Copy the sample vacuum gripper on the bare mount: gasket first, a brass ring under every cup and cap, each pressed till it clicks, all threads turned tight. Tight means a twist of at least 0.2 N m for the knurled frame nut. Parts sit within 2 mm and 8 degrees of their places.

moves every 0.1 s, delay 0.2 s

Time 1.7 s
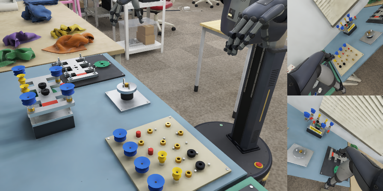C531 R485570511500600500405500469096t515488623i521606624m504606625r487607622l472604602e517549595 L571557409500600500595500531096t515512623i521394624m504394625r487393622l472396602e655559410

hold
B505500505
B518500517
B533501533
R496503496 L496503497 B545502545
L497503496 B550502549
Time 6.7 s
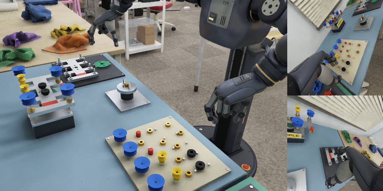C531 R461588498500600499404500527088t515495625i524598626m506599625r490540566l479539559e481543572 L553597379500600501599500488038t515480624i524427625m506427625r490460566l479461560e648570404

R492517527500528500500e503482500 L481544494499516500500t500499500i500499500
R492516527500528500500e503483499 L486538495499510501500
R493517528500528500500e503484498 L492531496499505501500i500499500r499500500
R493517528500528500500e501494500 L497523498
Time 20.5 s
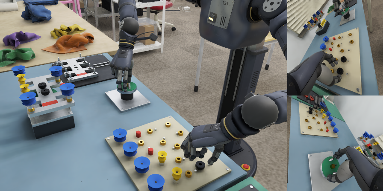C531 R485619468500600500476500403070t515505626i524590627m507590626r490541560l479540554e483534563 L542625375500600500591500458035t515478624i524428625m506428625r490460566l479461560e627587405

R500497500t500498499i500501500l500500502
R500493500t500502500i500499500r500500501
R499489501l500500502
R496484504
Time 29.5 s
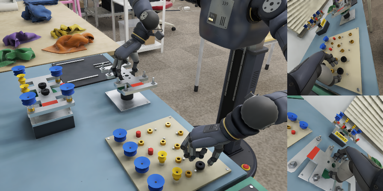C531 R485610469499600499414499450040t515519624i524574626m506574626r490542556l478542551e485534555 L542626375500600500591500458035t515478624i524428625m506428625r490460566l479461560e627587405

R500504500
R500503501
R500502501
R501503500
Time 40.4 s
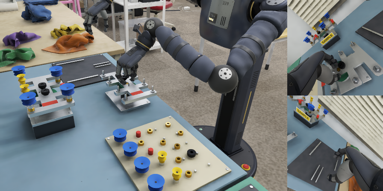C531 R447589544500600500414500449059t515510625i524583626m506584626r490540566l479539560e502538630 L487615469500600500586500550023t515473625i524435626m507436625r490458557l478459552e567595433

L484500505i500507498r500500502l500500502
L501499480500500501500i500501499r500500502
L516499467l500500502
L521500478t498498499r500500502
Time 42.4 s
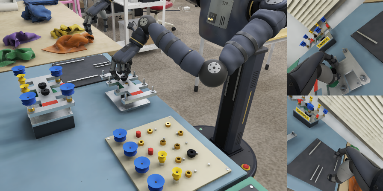C531 R446589545500600500414500449059t515510625i524583626m506584626r490540566l479539560e502538630 L479615477500600500586500551022t515471625i524435625m507434625r491459565l479461559e560593440

L516501499t497497499
L500501523r500500501
L484500534
L478500526
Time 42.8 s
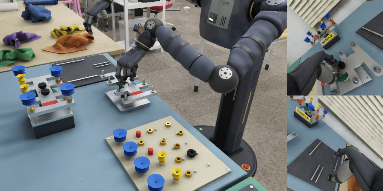C531 R447589544500600500414500449059t515510625i524583626m506584626r490540566l479539560e502538630 L487615469499600500586500551022t515472625i524435625m507435625r491459565l479461559e567594433

L484500505i500506499
L501499480i500501500m500505499
L516499466m500501500
L521500477e519503479
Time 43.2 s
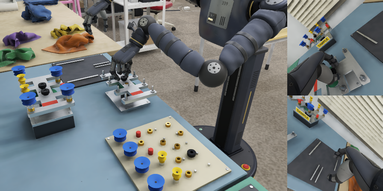C531 R446589545500600500414500449059t515510625i524583626m506584626r490540566l479539560e502538630 L479615477500600500586500551022t515472624i524435625m507434625r491459566l479461559e560593440

L517501499e509502492
L500500523t500499500
L485500535
L486500530
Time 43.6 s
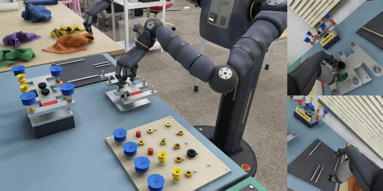C531 R447589544500600500414500449059t515510625i524583626m506584626r490540566l479539560e502538630 L487615469499600500586500551022t515472624i524435626m506435625r491459566l479461559e567594433

L495500516i500507498
Li500502500m500508498
Lm500509497
Li500499500m499510497
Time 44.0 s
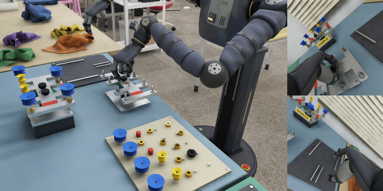C531 R446590545500600500414500449059t515510625i524583626m506584626r490540566l479539560e502538630 L482615479500600500586500551025t515472624i524435625m507428627r491459566l479461559e561594440

L500500500m499511497
L494500496m499512496
L491499490m499512496
L502499477
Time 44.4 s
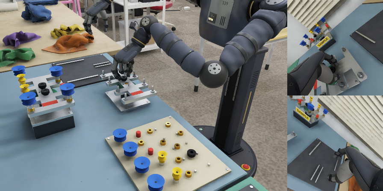C531 R446589544500600500414500449059t515510625i524583626m506584626r490540566l479539560e502538630 L482615479499600500586501551024t515472624i524435625m507430627r491459566l479461559e561594440

L516500467
L522500478m500502499e519503479
L517500499m500496501
L500500522m500494502
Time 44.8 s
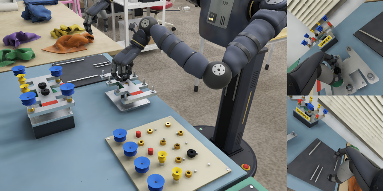C531 R446589545500600500414500449059t515510625i524583626m506584626r490540566l479539560e502538630 L482615471500600500586500550022t517475625i524435625m506441623r491459566l479461559e564594436

L483500533
L478500526
L483500506i500507499m501502500
R501499501 L500500481i500502500m501504499
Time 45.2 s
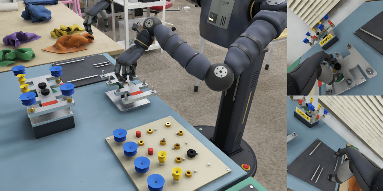C531 R447589544500600500414500449059t515510625i524583626m506584626r490540566l479539560e502538630 L483615475499600500586501552026t515472624i524430626m505433625r491459566l479461559e563594438

L517499466i499500500
L522500477i500499500e520503478
L517501499i500499500
L500500523
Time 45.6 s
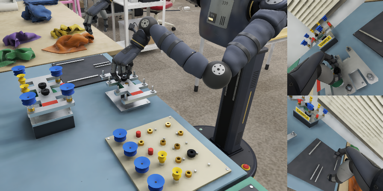C531 R447589545500600500414500450059t515510625i524583626m506584626r490540566l479539560e502538631 L482615471500600500586500551025t517475625i524436625m507435625r491459566l479461559e564594436

L484500534
L478500525
L483500505i500507499
L501499480i500502500
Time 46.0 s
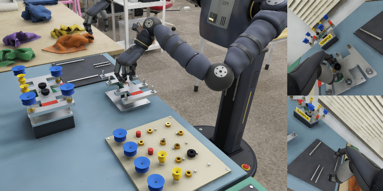C531 R447589544500600500414500449059t515510625i524583626m506584626r490540566l479539560e502538630 L483615475499600500586501552026t515472624i524430626m506431626r491459566l479461559e563594438

L517499467
L522500477i500499500
L516501499
L499500523e490499510
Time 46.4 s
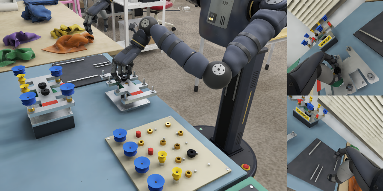C531 R447589545500600500414500449059t515510625i524583626m506584626r490540566l479539560e502538631 L483615471500600500586500551024t517475625i524436625m507435625r491459566l479461559e564594435

L483500534e478494522
L478500526
L484500505i500506499
L501499480i500501500
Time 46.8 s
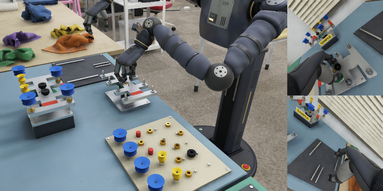C531 R447589544500600500414500449059t515510625i524583626m506584626r490540566l479539560e502538630 L483615475499600500586501552026t515472624i524430626m506432626r491459566l479461559e563594438

L517499467
L522500477
L517501499
L499500523
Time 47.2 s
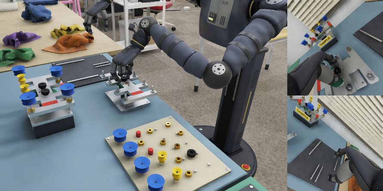C531 R447589545500600500414500449059t515510625i524583626m506584626r490540566l479539560e502538631 L483615471500600500586500551025t517475625i524435625m507435625r491459566l479461559e564594435

L483500534
L478500526
L484500505i500506499m500503499e490492505
L501499480i500501500m500504499
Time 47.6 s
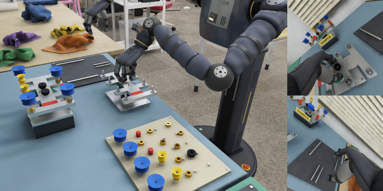C531 R447589544500600500414500449059t515510625i524583626m506584626r490540566l479539560e502537630 L483615475499600500586501552026t515472624i524430626m506431626r491459566l479461559e563594438

L517499466
L522500477
L517501499
L499500523
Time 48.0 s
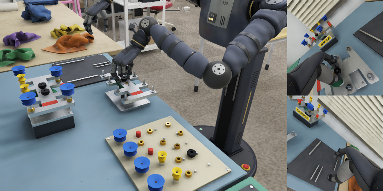C531 R447589545500600500414500449059t515510625i524583626m506584626r490540566l479539560e502538631 L483615471500600500586500551025t517475625i524435626m507435625r491459566l479461559e564593435

L483499534m500499500
L478500526
L484500505i500506499
L501499480i500501500m500505499e507497486
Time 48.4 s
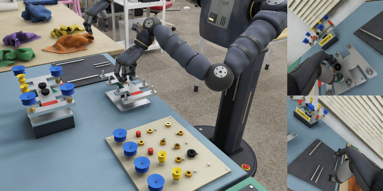C531 R447589544500600500414500449059t515510625i524583626m506584626r490540566l479539560e502538630 L483615475499600500586501552026t515472624i524430626m506432626r491459566l479461559e563594438

L516499466m500502500e520500474
L516499474
L509499491m500499500
hold
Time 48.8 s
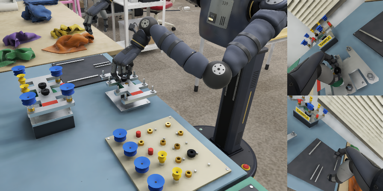C531 R447589545500600500414500449059t515510625i524583626m506584626r490540566l479539560e502538631 L482615471500600500586500551025t516475625i524435626m506435625r491459566l479461559e564593435

hold
hold
hold
hold
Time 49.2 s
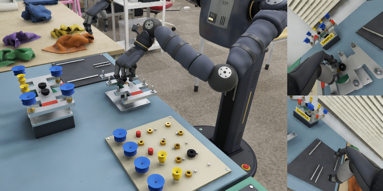C531 R446589545500600500414500449059t515510625i524583626m506584626r490540566l479539560e502538630 L485615468500600500586500551022t515472624i524435626m506434625r491459566l479461559e566594433

R500500500
Lt500507500i500493500m500493500
L500499500
L501494499
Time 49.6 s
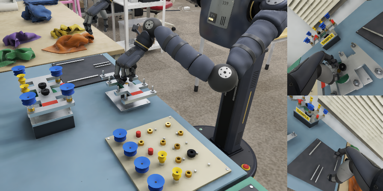C531 R447589544500600500414500449059t515510625i524583626m506584626r490540566l479539560e502538630 L485615468500600500586500551022t515472624i524435626m506434625r491459566l479461559e566594433

L502487497
L508484489500498500500
L517487475500495500500
L525492464500490500500
